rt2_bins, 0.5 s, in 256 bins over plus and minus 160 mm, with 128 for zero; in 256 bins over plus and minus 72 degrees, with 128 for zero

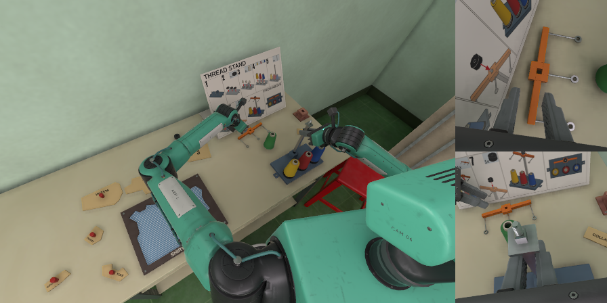R 571 -146 198, 70 30 -65, 39 -92 0, 11. L 730 72 64, 29 -47 -83, -85 -53 0, 28. Base. Camera 51 298 913, 54 -13 -83, -16 -99 5

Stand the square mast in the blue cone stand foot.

0 128 128 120 128 128 127 254 129 119 124 128 128 127 189 128 128 128
